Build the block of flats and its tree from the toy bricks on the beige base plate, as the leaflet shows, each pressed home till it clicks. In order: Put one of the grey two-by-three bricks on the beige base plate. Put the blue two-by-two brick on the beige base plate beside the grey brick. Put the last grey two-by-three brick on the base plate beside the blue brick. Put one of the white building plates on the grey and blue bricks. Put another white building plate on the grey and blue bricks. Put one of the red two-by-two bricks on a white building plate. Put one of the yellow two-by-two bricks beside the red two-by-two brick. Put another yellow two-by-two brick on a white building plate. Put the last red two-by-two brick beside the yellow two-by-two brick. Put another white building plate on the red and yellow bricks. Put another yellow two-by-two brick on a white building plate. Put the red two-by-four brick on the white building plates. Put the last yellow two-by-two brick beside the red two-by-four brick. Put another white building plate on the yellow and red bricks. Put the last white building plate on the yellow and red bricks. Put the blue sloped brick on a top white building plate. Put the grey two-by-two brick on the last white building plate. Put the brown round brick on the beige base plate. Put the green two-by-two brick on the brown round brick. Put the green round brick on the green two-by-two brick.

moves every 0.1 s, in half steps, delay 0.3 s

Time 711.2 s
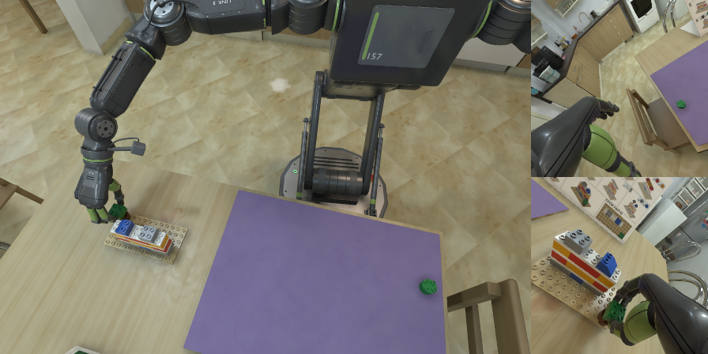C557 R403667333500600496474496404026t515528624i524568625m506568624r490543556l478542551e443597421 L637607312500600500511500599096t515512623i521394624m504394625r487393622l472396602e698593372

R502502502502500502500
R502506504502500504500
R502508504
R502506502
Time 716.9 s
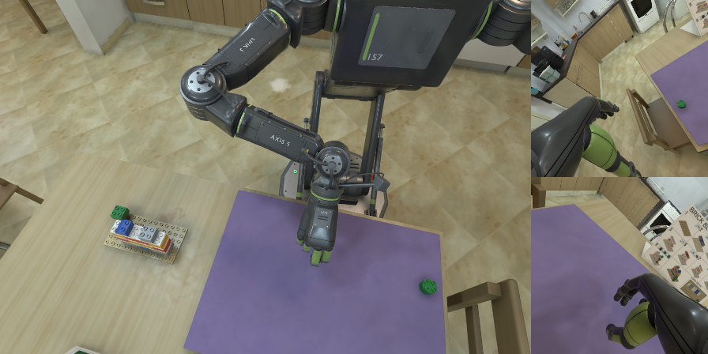C557 R532666308499600500480500402039t515520624i524574625m506574625r490540566l479539559e470607369 L637608312500600500511500599096t515512623i521394624m504394625r487393622l472396602e698593372

R603500472
R603498472498498498500
R603500472
R601500472e606498479
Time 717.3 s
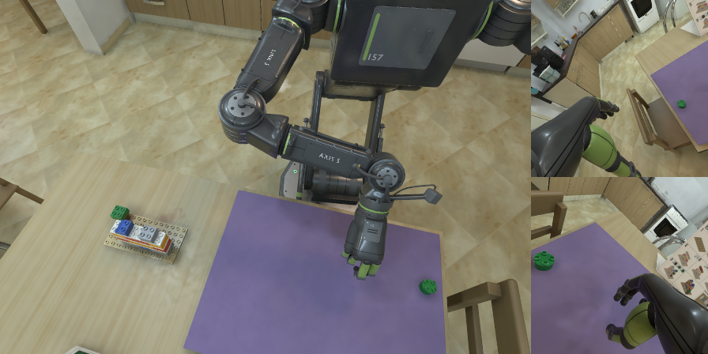C557 R556667301499600501481500402039t515520624i524574625m506574625r490540566l479539559e490610356 L637608312500600500511500599096t515512623i521394624m504394625r487393622l472396602e698593372

R596500475500498500500
R578500479
R555506488
R525508493
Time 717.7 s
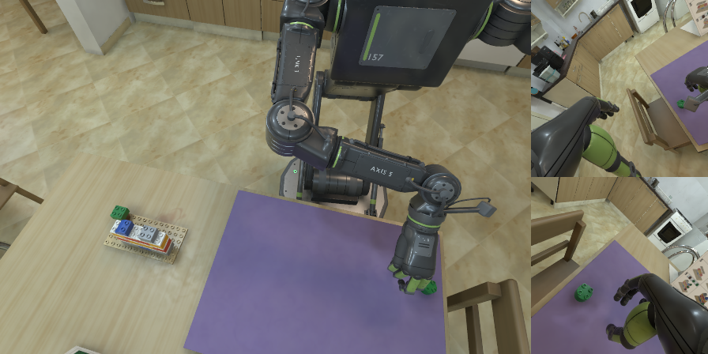C557 R579668295500600501482501402039t515520624i524574625m506574625r490540566l479539559e513611350 L637608312500600500511500599096t515512623i521394624m504394625r487393622l472396602e698593372

R506506497
hold
hold
R500498502
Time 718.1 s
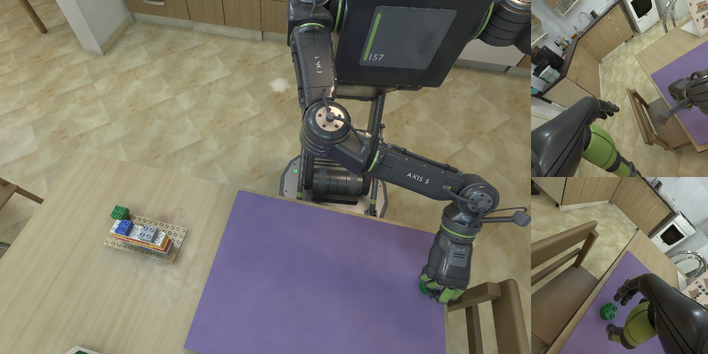C557 R592669291499600501483501402039t515520624i524574625m506574625r490540566l479539559e527612350 L638608312500600500511500599096t515512623i521394624m504394625r487393622l472396602e698593372

hold
R498498502
R498502500
R498510496500498498500
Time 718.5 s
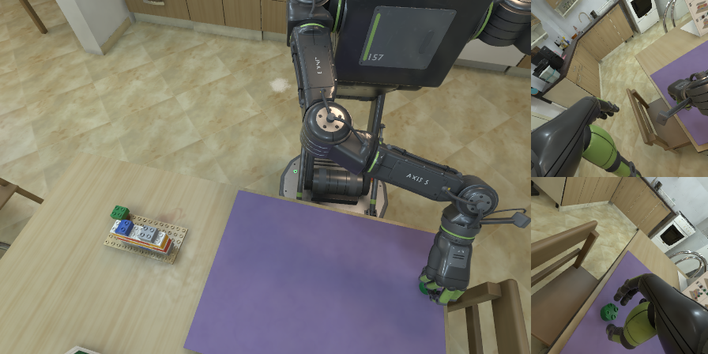C557 R592670291499600501483501402039t515520624i524574625m506574625r490540566l479539559e528612350 L637608312500600500511500599096t515512623i521394624m504394625r487393622l472396602e698593372

R497522494
R496530496t500505500i500495500m500495500
R498524500t500503500i500499500m500499500
R500514502t501517497i499492499m500493499r500500498l500500499
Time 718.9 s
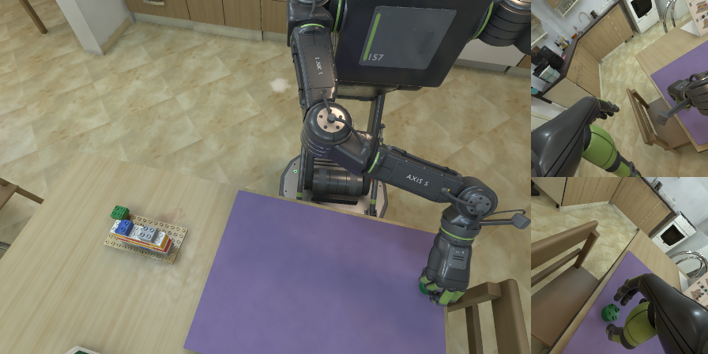C557 R592671290500600501483501401039t515520624i524574625m506574625r490540566l479539559e528613350 L637608312500600500511500599096t515512623i521394624m504394625r487393622l472396602e698593372

R500506502t500503500i500496500m500496500r500500501l500500501
Rt500501501m500497501r500500501l500500501
Rt501509498i500496499m500496499r500501500l500500499
R498500502t503527490i498488496m499489495r500500497l500500497
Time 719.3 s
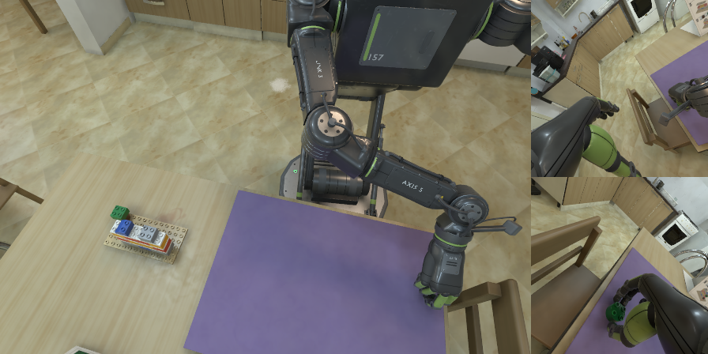C557 R592677289500600501483501401030t515526624i524570625m506570624r490540566l479539559e529616351 L637608312500600500511500599096t515512623i521394624m504394625r487393622l472396602e698593372

Rt505540480i497481493m499482491l501500497
R496496502t505538481m499482492r500500497l501501497
R492486503t504538481i498479493m500480492r500500497
R484474504t504537482r500500497l500500498
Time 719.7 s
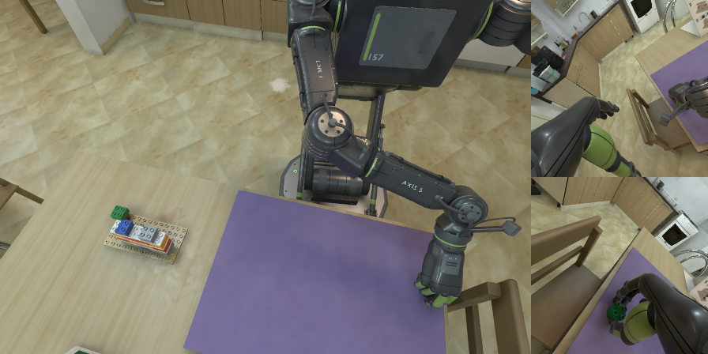C557 R592677289500600501483501401024t516529623i523567625m506568624r490540564l479539558e529616351 L637608312500600500511500599096t515512623i521394624m504394625r487393622l472396602e698593372

R457474511t504536483i497479493r500500497l500500498e453484493
R426478521t503534484i496481494m499481492r500500497l500500498e417486498
R405484527500502500500t503532486i497483495m498482493l500501498e404492503
R397490528t503530487i498483495m498483494r500501498l500501498e399492512
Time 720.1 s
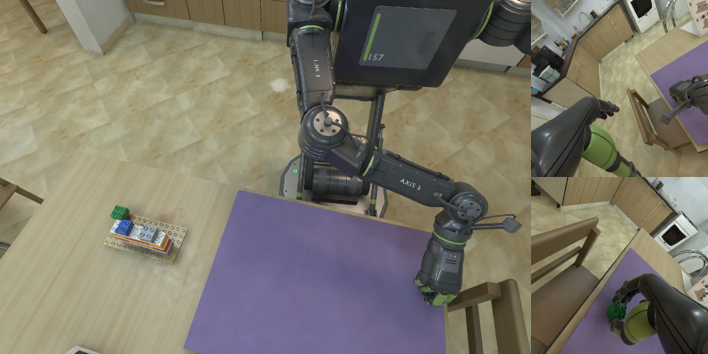C557 R590674290500600501484501401023t516530623i525567625m507569625r490540561l479540555e527615350 L637608312500600500511500599096t515512623i521394624m504394625r487393622l472396602e698593372

R393494531500502500500t503529488i498484495m499484494e396492520
R393492531t503528489r500501498l500501499e399492528
R395492530500502500500t502527489i498485495m501485494r499501499l500501499e401492536
R395492528t502527490i498485496r499501499e408490541
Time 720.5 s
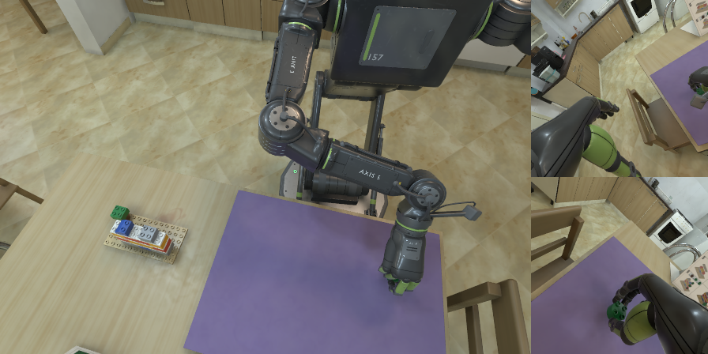C557 R569671295500600500483500402023t516530623i524568625m505568625r490541558l479541552e506612351 L637608312500600500511500599096t515512623i521394624m504394625r487393622l472396602e698593372

R395494528502502500500t502526490i498486496m500486495r499501499e411486547
R395492528r500502499
R395492530500502500500i498487496
R395492530
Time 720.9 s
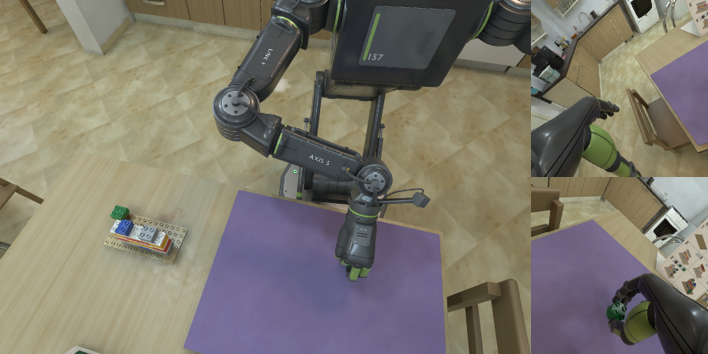C557 R543669302500600499481499402024t515529624i524567625m507568625r490542556l478542551e479609362 L637608312500600500511500599096t515512623i521394624m504394625r487393622l472396602e698593372

R395492528500502500500e430478569
R395492528t503525491
R397492528502502502500
R395494530
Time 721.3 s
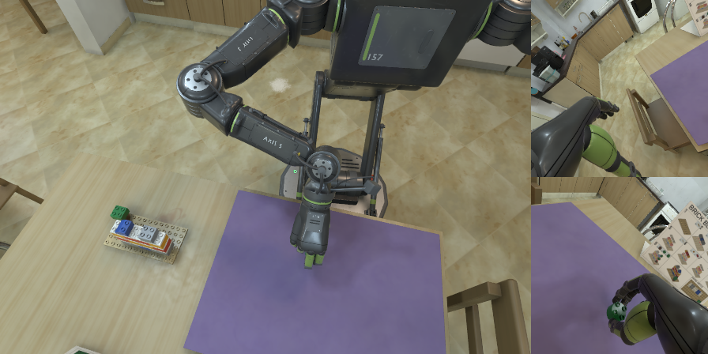C557 R520668309500600498480498402024t515529623i524567625m506568625r490543556l478542551e462606377 L637608312500600500511500599096t515512623i521394624m504394625r487393622l472396602e698593373

R397492528500502500500
R397492528
R397492528500502500500
R397492528t503526490
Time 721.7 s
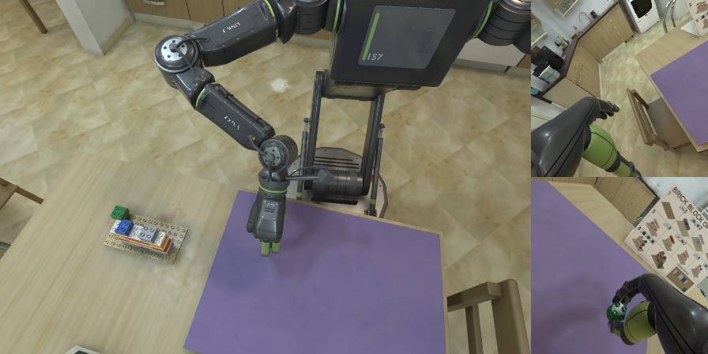C557 R499667314500600499479499402024t515529624i524567625m506568625r490543556l478542551e452603390 L637608312500600500511500599096t515512623i521394624m504394625r487393622l472396602e698593373

R397492528500502500500
R397494530
R395494528500502500500t503527490
R397492528
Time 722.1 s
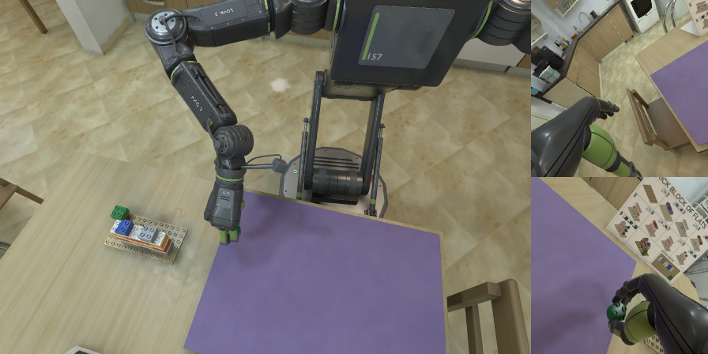C557 R476665320500600498478498403024t515529624i524567625m506568625r490543556l478542551e445600408 L637607312500600500511500599096t515512623i521394624m504394625r487393622l472396602e698593372

R397492528498502500500
R397492528
R397492528500502500500
R397492528
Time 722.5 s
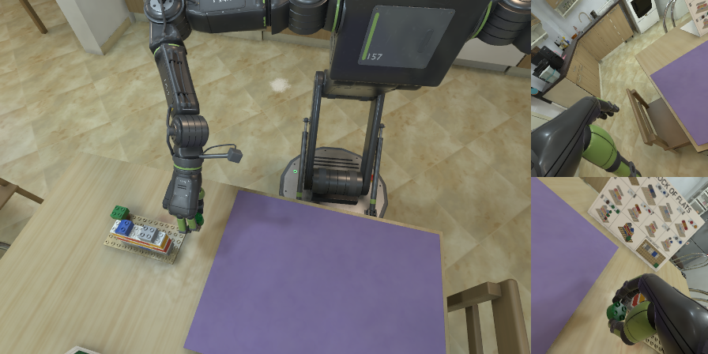C557 R453664326500600498476498403024t515529624i524567625m506568625r490543556l478542551e443596422 L637607312500600500511500599096t515512623i521394624m504394625r487393622l472396602e698593372

R399492528500502502500
R399492528
R399492516500502500500
R402494503
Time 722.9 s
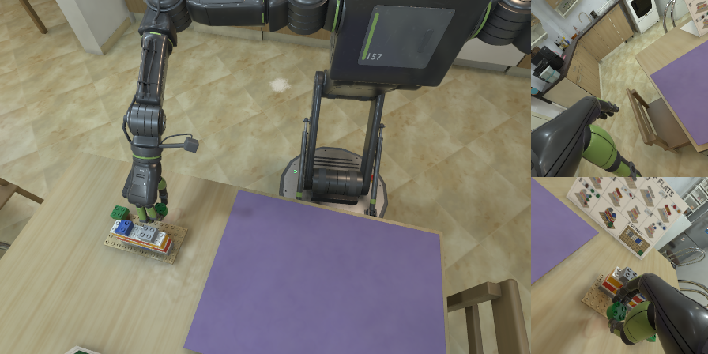C557 R427663333499600497474497403024t515529624i524567625m506568625r490543556l478542551e443594430 L637607312500600500511500599096t515512623i521394624m504394625r487393622l472396602e698593372

R425500493
R450504488498500502500
R475506491
R492506497
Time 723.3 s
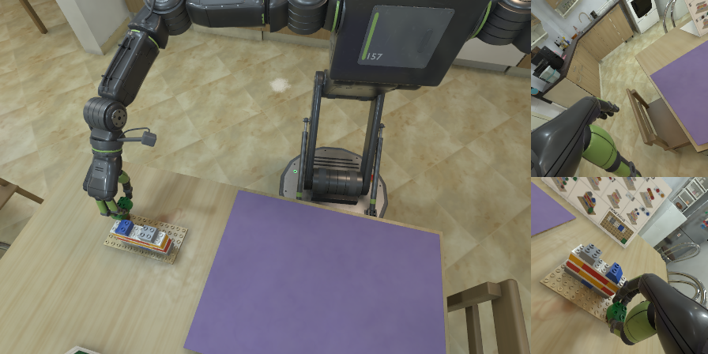C557 R408662335500600497473497404024t515529624i524567625m506568625r490543556l478542551e443595428 L637607312500600499511500599096t515512623i521394624m504394625r487393622l472396602e698593372

hold
hold
hold
R504500504500502500500
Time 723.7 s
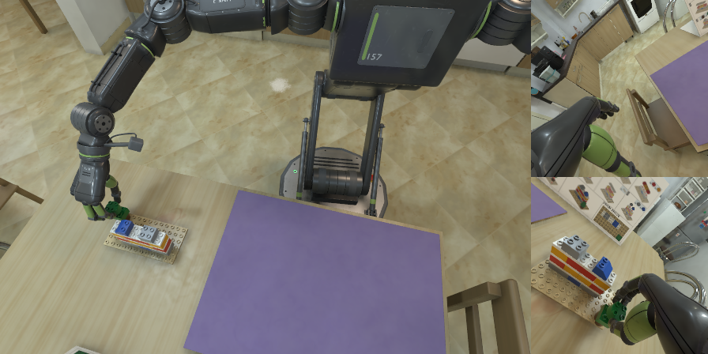C557 R402664333499600496473496404024t515529624i524567625m506568625r490543556l478542551e443597423 L637607312500600500511500599096t515512623i521394624m504394625r487393622l472396602e698593372

R507504505
R504504504500502502500
R502504502
R502502502
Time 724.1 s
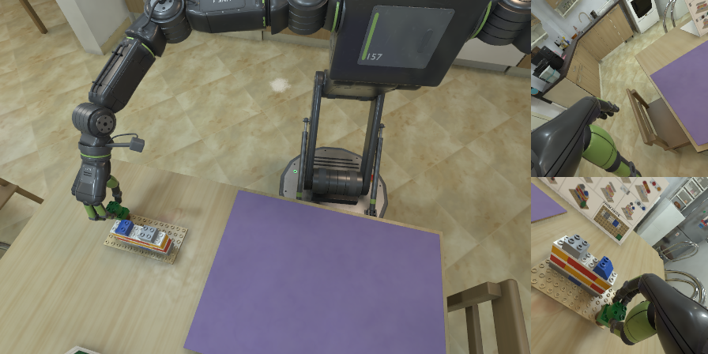C557 R403664334499600496473496404024t515529624i524567625m506568625r490543556l478542551e443597423 L637607312500600500511500599096t515512623i521394624m504394625r487393622l472396602e698593372

R504500502
R504498502
R504498504
R502498500t504527490i497486496m500486494
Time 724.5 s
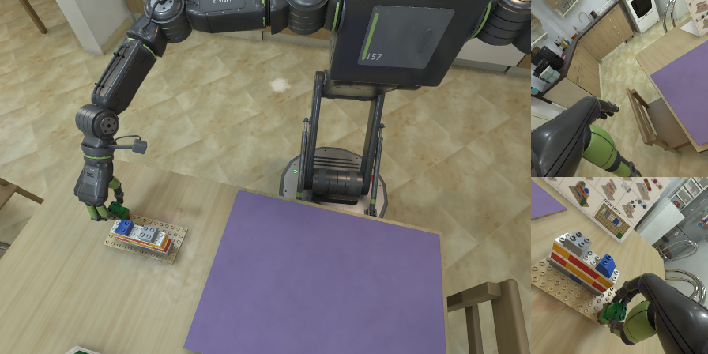C557 R403666334498600497472496404024t515529624i524567625m506568625r490543556l478542551e443597423 L637607312500600500511500599096t515512623i521394624m504394625r487393622l472396602e698593372

R500498498
hold
R498498502
R498500504
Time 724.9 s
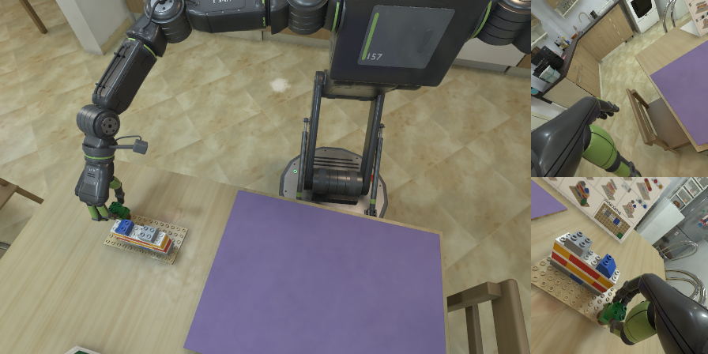C557 R403666334498600497472496404024t516529624i524567625m507568625r490543556l478542551e443597423 L637607312500600500511500599096t515512623i521394624m504394625r487393622l472396602e698593372

R502502502
R502508502502500500500
R502514502t504528489
R502518502
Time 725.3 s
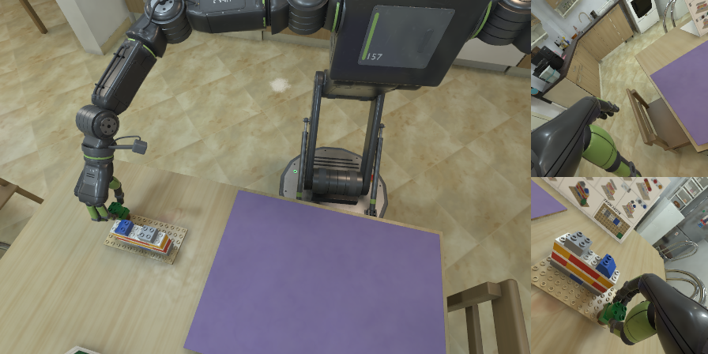C557 R403666334498600496472496404024t516529624i524567625m507568625r490543556l478542551e443597423 L637607312500600500511500599096t515512623i521394624m504394625r487393622l472396602e698593372

R502522504
R500520504t504530488i498485495m499485494
hold
hold
